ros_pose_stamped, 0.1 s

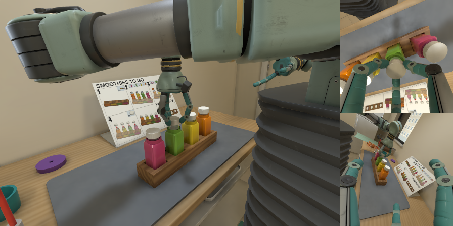R 424 -222 288, 15 99 -8, 99 -15 1, 142, tips 0 -82 147, 71 41 147, -71 41 147. L 398 233 167, 0 1 -100, -46 89 0, 34, tips 0 24 145, 22 -13 145, -22 -13 145. Base. Camera -33 446 346, 86 -40 -31, -44 -90 -5
right_pose: {position: {x: 0.4243, y: -0.2220, z: 0.2885}, orientation: {x: -0.555, y: -0.483, z: -0.518, w: 0.437}}
right_gripper: {position: 0.1421}
right_thumb: {thumb_x: 0.0000, thumb_y: -0.0818, thumb_z: 0.1467}
right_index: {index_x: 0.0707, index_y: 0.0408, index_z: 0.1467}
right_middle: {middle_x: -0.0707, middle_y: 0.0408, middle_z: 0.1467}
left_pose: {position: {x: 0.3980, y: 0.2334, z: 0.1667}, orientation: {x: -0.238, y: 0.971, z: 0.003, w: 0.002}}
left_gripper: {position: 0.0342}
left_thumb: {thumb_x: 0.0000, thumb_y: 0.0241, thumb_z: 0.1454}
left_index: {index_x: 0.0220, index_y: -0.0127, index_z: 0.1455}
left_middle: {middle_x: -0.0222, middle_y: -0.0130, middle_z: 0.1452}
base: {forward: 0.0000, left: 0.0000, turn_left: 0.000}

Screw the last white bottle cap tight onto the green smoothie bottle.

right_pose: {position: {x: 0.4241, y: -0.2219, z: 0.2886}, orientation: {x: -0.555, y: -0.483, z: -0.518, w: 0.437}}
left_pose: {position: {x: 0.3981, y: 0.2332, z: 0.1607}, orientation: {x: -0.238, y: 0.971, z: 0.003, w: 0.002}}
left_gripper: {position: 0.0193}
left_thumb: {thumb_x: 0.0000, thumb_y: 0.0042, thumb_z: 0.1356}
left_index: {index_x: -0.0046, index_y: 0.0017, index_z: 0.1295}
left_middle: {middle_x: 0.0037, middle_y: 0.0026, middle_z: 0.1302}
base: {forward: 0.0000, left: 0.0001, turn_left: 0.000}
